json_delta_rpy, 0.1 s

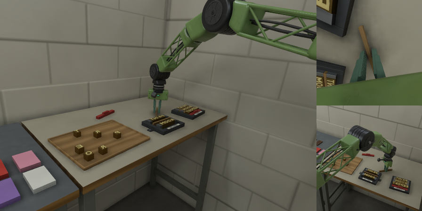R 1077 -280 6, 0 -1 -100, 76 64 0, 16. Base. Camera 370 531 395, 62 -72 -30, -74 -67 8

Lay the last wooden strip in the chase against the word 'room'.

{"arm": {"grip": 0.00}}
